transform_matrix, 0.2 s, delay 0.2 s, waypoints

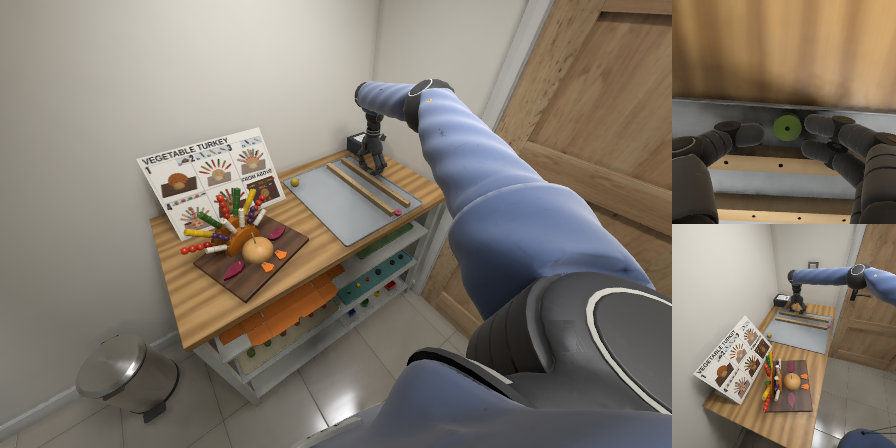R 939 -723 21, 0 -1 -100, -100 -10 0, 41, tips 0 -32 159, 15 31 160, -15 31 160. Base. Camera 129 -51 666, 62 -37 -70, -51 -86 0
matrix: 0.099 -0.995 -0.004 0.939 -0.995 -0.099 -0.010 -0.723 0.010 0.005 -1.000 0.021; gripper: 0.041; thumb: 0.000 -0.032 0.159; index: 0.015 0.031 0.160; middle: -0.015 0.031 0.160
base: 0.000 0.000 0.000

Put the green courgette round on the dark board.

matrix: 0.090 -0.996 -0.002 0.939 -0.996 -0.090 -0.011 -0.723 0.011 0.003 -1.000 0.015; thumb: 0.000 -0.033 0.159
